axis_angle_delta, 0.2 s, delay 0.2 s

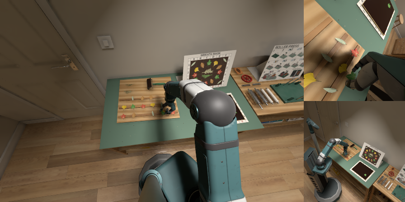R 223 462 64, -58 14 -80, 59 -61 -53, 18, tips 15 23 124, 15 68 125, 7 44 72. Base. Head 58 60. Camera -24 230 788, 27 42 -87, 85 -53 0

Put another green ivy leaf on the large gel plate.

position: 9.0 -5.7 0.5; rotation: 0.47 -0.09 0.88 35.1; gripper: 1.4; thumb: 0.0 0.3 0.0; index: 0.0 -0.2 0.0; middle: 0.0 0.0 0.0
base: 0.0 0.0 0.0
head: -0.1 0.0
